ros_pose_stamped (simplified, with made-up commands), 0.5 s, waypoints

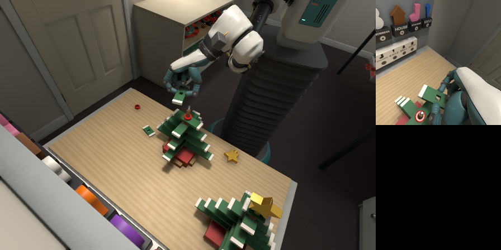R 587 -384 274, 32 7 -94, 3 -100 -7, 13, tips 18 27 107, 17 65 108, 7 45 63, -10 43 56, -22 42 51. Base. Camera 989 -284 637, -64 -10 -77, -28 95 11
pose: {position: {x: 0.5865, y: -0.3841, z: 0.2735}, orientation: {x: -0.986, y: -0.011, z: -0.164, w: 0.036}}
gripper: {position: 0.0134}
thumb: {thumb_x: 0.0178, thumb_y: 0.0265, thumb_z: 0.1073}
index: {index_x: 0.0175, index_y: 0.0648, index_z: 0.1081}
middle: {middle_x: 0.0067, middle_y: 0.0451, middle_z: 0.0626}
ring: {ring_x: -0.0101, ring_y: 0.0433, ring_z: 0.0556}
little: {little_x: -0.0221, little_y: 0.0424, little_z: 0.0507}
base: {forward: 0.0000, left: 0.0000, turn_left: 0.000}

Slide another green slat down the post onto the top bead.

pose: {position: {x: 0.6072, y: -0.3426, z: 0.2694}, orientation: {x: -0.973, y: 0.142, z: -0.180, w: -0.031}}
gripper: {position: 0.0000}
thumb: {thumb_x: 0.0184, thumb_y: 0.0382, thumb_z: 0.1016}
index: {index_x: 0.0199, index_y: 0.0518, index_z: 0.1019}
middle: {middle_x: 0.0067, middle_y: 0.0452, middle_z: 0.0626}
ring: {ring_x: -0.0102, ring_y: 0.0435, ring_z: 0.0555}
little: {little_x: -0.0218, little_y: 0.0424, little_z: 0.0506}
base: {forward: -0.0002, left: 0.0000, turn_left: 0.000}
